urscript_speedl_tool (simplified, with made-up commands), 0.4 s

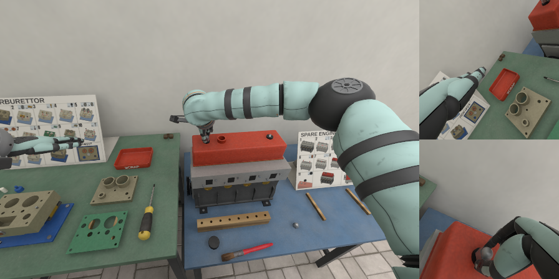R -8 372 462, -1 100 0, 34 0 94, 7, tips 12 25 104, 13 54 105, 6 36 55. L -371 308 262, 0 100 -1, -9 -1 -100, 25, tips 46 -87 63, 22 -120 81, 4 -129 86. Base. Head -7 34. Camera 1414, 1 63 77, 100 -1 0

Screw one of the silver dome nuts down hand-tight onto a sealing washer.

right: speedl(in_tool([0.000, 0.002, -0.001, -0.01, 0.00, 0.07]), a=5)
right: rq_move(217)
right: set_thumb([-0.003, -0.029, 0.006])
right: set_index([-0.004, 0.032, 0.007])
right: set_middle([-0.001, 0.000, 0.003])
left: speedl(in_tool([0.000, 0.000, 0.000, 0.00, 0.00, 0.00]), a=5)
left: rq_move(178)
left: set_thumb([0.000, 0.000, 0.000])
left: set_index([0.000, 0.000, 0.000])
left: set_middle([0.000, 0.000, 0.000])
set_base([0.000, 0.000, 0.000])
set_head([0.00, 0.00])
